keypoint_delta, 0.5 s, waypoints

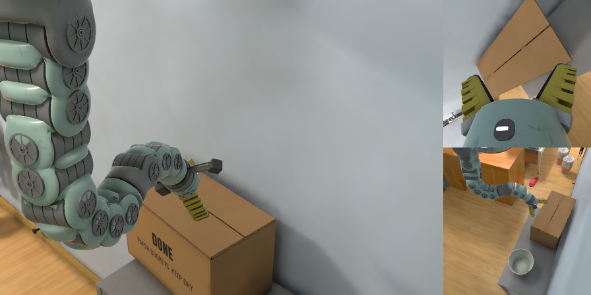R -59 614 896, 32 77 55, 26 49 -83, 87. Camera 996, 0 49 87, 100 0 0

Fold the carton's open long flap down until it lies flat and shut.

done
